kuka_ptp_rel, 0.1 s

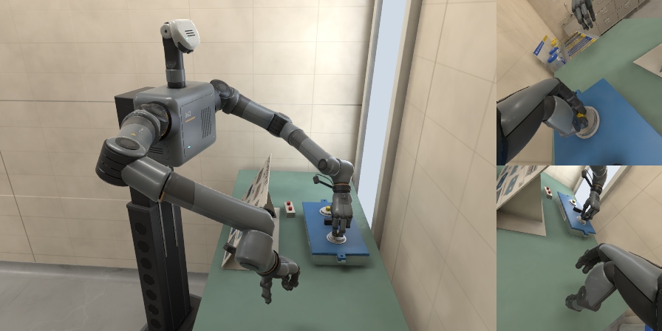R joints 60 82 -81 91 133 -45 -70, 546 -345 139, 0 1 -100, 39 92 1, 58, tips 16 9 123, 27 83 125, 6 84 124, -13 40 66. L joints 51 38 -59 76 87 -48 -36, 628 57 90, -1 -6 -100, -35 93 -5, 7, tips 17 -32 123, 24 -54 124, 6 -59 124, -14 -43 56. Torso joints 800. Base. Camera 759 -1022 810, -36 84 -40, 92 39 -1

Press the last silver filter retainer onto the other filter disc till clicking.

R: PTP_REL {A1 0.02, A2 -0.21, A3 0.01, A4 -0.28, A5 -0.01, A6 -0.10, A7 -0.01}
R: GRIP(57.6)
L: PTP_REL {A1 -0.07, A2 -0.56, A3 -0.01, A4 -0.97, A5 0.17, A6 0.11, A7 -0.68}
L: GRIP(0.0)
